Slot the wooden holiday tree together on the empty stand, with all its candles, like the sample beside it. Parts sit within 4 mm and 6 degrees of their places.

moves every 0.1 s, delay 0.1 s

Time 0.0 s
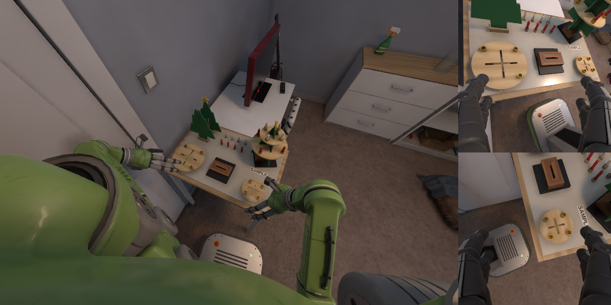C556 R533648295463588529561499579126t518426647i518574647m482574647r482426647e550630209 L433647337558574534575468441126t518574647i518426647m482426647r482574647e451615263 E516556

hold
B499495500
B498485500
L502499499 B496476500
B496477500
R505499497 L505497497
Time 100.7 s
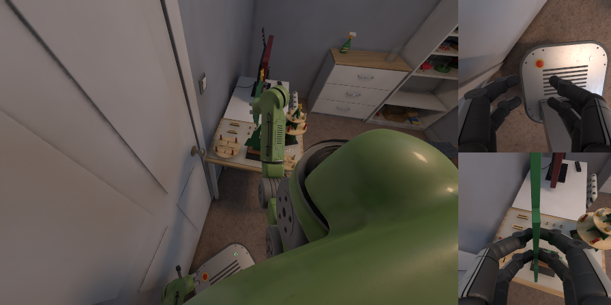C553 R538620406499569572600500502000t518494645i518509646m482508645r482494646e537620297 L448773234505600508591492542039t518528647i518472647m482472647r482528647e460641201 E469553

R512495491501512499500
R514499490501516499500
R514503491501515499500
R512507493500512499500
R508510495500508499500
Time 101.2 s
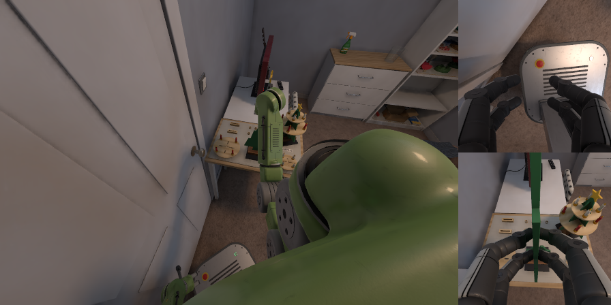C553 R546621403517568571597498478000t518494645i518509646m482508645r482494646e536622294 L448773235505600508591492542039t518528647i518472647m482472647r482528647e460641201 E469553

R503511497
R501507498500501500500
hold
hold
hold
hold
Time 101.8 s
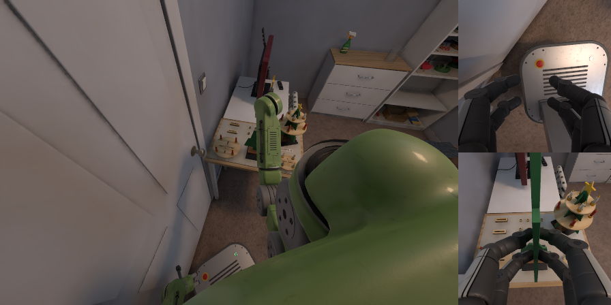C553 R547625402520568570597498474000t518494645i518509646m482508645r482494646e536623293 L448773234505600508591492542039t518528647i518472647m482472647r482528647e460641201 E469553

hold
R499498499
hold
hold
Rt500531479m500456463
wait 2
R500502499
R500504499501500499500
R500504499
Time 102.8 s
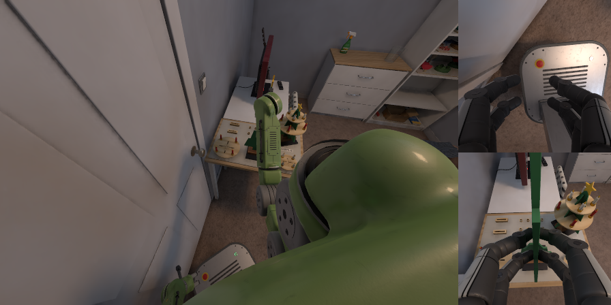C553 R546625402520568570597498474000t518494645i518509646m482508645r482493646e536623292 L448773234505600508591492542039t518528647i518472647m482472647r482528647e460641201 E469553

R500504499
R500504499
R500504499
R500504498
R500504498
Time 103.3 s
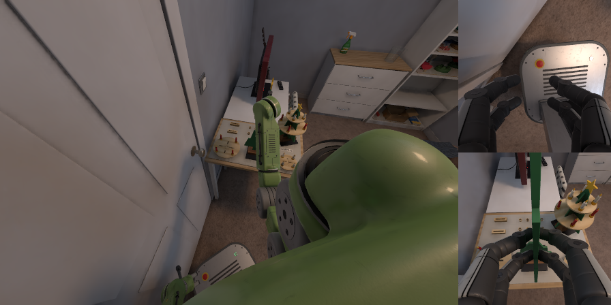C553 R546628402521568571597497474000t518494645i518509646m482508645r482493646e536625291 L448773234505600508591492542039t518528647i518472647m482472647r482528647e460641201 E469553

R500502499
hold
hold
R500505499
R500511499500500501500
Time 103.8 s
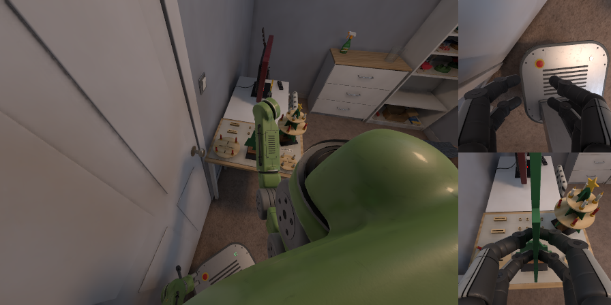C553 R546629402520568571597498474000t518494645i518509646m482508645r482493646e536625291 L448773234505600508591492542039t518528647i518472647m482472647r482528647e460641201 E469553

R500518499
R500523499500500500500
R500526498
R500526499
R500525499
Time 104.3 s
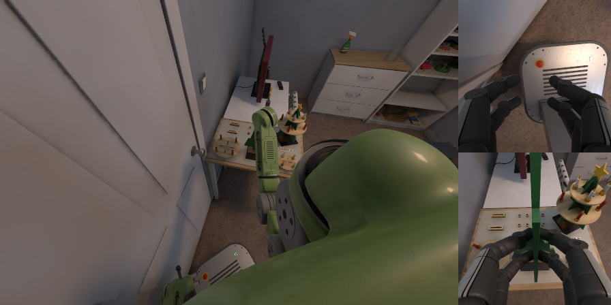C553 R546642402520568570597498474000t518494645i518509646m482508645r482493646e536629287 L448773234505600508591492542039t518528647i518472647m482472647r482528647e460641201 E469553

R500524498
R500519498
R500512499
R500506499
hold
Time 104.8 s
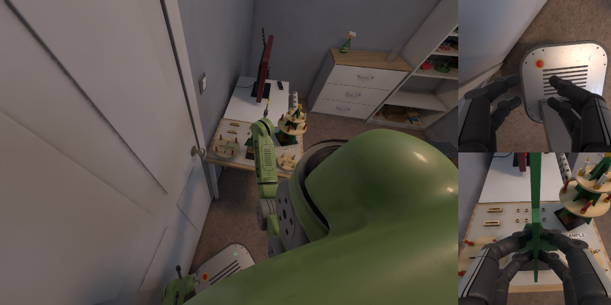C553 R546652402520568570597498474000t518494645i518509646m482508645r482493646e536632284 L448773234505600508591492542039t518528647i518472647m482472647r482528647e460641201 E469553

hold
hold
R500499499500499500500
R500500498
R500500498500498500500
R500500499
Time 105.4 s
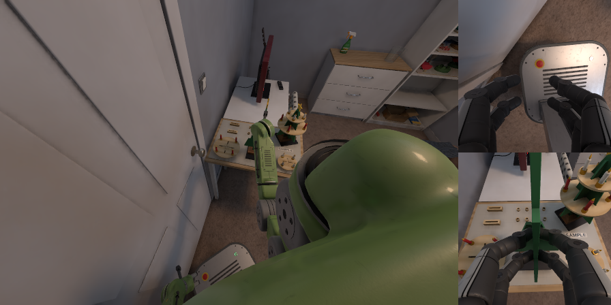C553 R546653402519568571597498476000t518494645i518509646m482508645r482493646e537632284 L448773234505600508591492542039t518528647i518472647m482472647r482528647e460641201 E469553

R500501499
R500503498500499500500
R500504498
R500504499
R500504499
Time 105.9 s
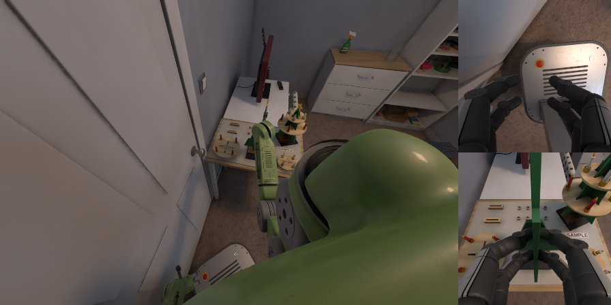C553 R546655402518569571597498478000t518494645i518509646m482508645r482493646e537632283 L448773234505600508591492542039t518528647i518472647m482472647r482528647e460641201 E469553

R500504499
R500505499
R500504499
R500504499
R500504499
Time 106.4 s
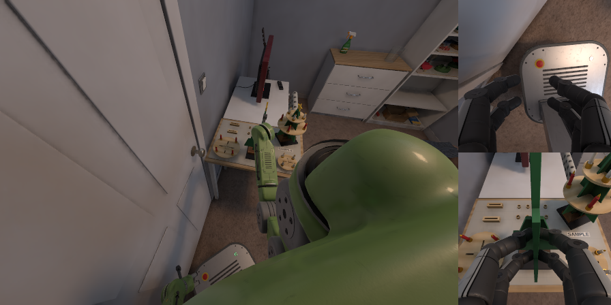C553 R546658402518568571597498478000t518494645i518509646m482508645r482493646e537633282 L448773234505600508591492542039t518528647i518472647m482472647r482528647e460641201 E469553

hold
hold
hold
R500506499
R500514499
R500522499
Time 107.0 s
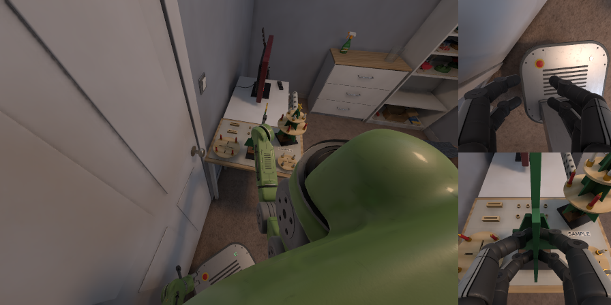C553 R546661402518569571597498478000t518494645i518509646m482508645r482493646e537634282 L448773235505600508591492542039t518528647i518472647m482472647r482528647e460641201 E469553

R500527499
R500531499
R500531499
R500527499t500530480m500456462
R500523499
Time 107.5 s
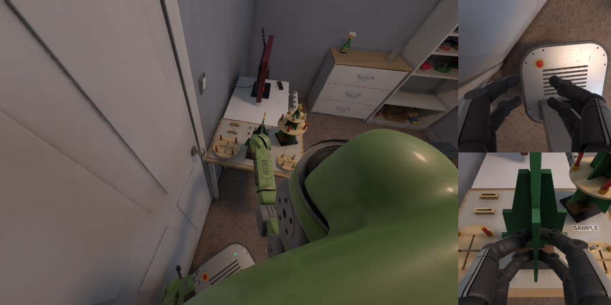C553 R546676402518569571597498478000t518494645i518509646m482508645r482493646e537637281 L448773234505600508591492542039t518528647i518472647m482472647r482528647e460641201 E469553

R500517498
R500510498
R500504499
hold
hold
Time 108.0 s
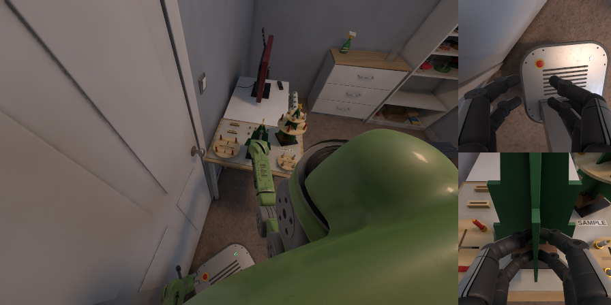C553 R546683402518568571597498478000t518494645i518508646m482508645r482493646e537638280 L448773235505600508591492542039t518528647i518472647m482472647r482528647e460641201 E469553

R500500499t500524486i500464476m500464474r500535476
R500501499t500508496i500486494m500486493r500513494
Rt500499500i500500501m500500501r500500501
R499500498t500499500i500501500m500501500r500499500
R498498491t500499500i500501500m500501500r500499500
R496496483t500498499i500502499m500501499r500499499
R494493477t500495499i500505499m500505499r500494499
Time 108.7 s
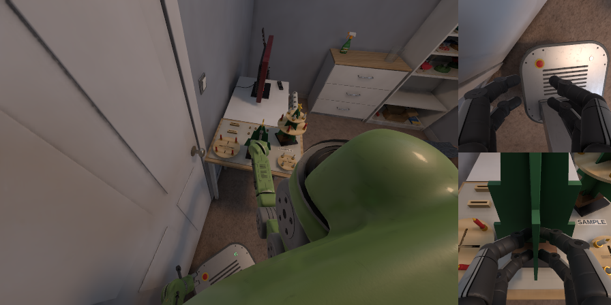C553 R546683399518568571597498478005t518491646i518511647m482511646r482490647e537638276 L448773234505600508591492542039t518528647i518472647m482472647r482528647e460641201 E469553

R493492475t500487500i500512499m500513500r500486499
R492494480500501500500t500483501i500516500m500517500r500482500
R490496487498502500500t500481501i500518501m500519501r500481501
R481500497495504501500t500482501i500519501m500519501r500481501
R472503505492505502500t500482500i500519500m500519500r500481500
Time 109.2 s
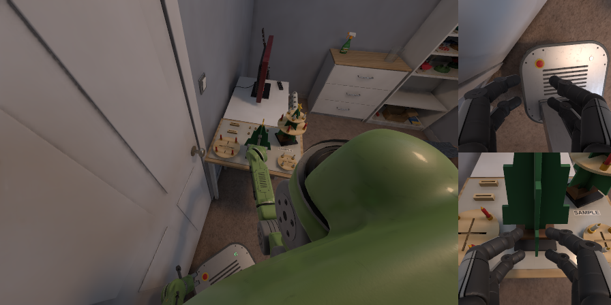C553 R541680390519570569597498475041t518471646i518528647m482529646r482472646e536637271 L448773235505600508591492542039t518528647i518472647m482472647r482528647e460641201 E469553

R463502510491504503500t500482500i500519500m500520500r500481500
R456500511492501503500t500482500i500519500m500520500r500481500
R454502514492500503500t500482500i500519500m500520500r500481500
R455507517492499504500t500484500i500519500m500519500r500481500
R456512517492498503500t500482500i500519500m500519500r500481500
